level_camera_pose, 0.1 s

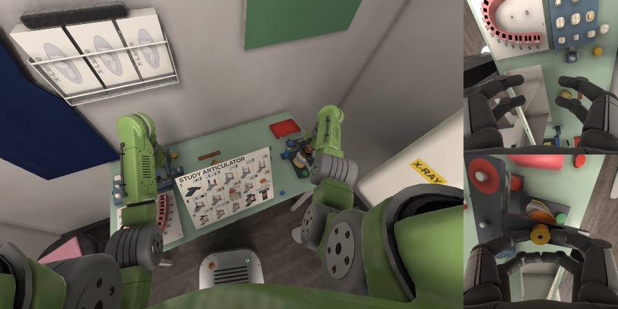R 379 726 498, -6 100 -3, 47 0 -88, 24, tips 18 -20 131, 18 20 131, -18 8 126, -18 -8 126. L -270 604 329, 0 100 0, -16 0 99, 49, tips 18 32 130, 18 -32 131, -18 -32 130, -18 32 131. Base. Head -7 56. Camera 1669, 0 83 56, 100 0 0
R595682375494600497547500412024t500500500i500500500m500500500r500500500 L433651332500600500484500599049t500500500i500500500m500500500r500500500 B500500500 E500500

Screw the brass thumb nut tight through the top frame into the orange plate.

R595682374494600496549500413033t500495500i500506500m500508501r500492501
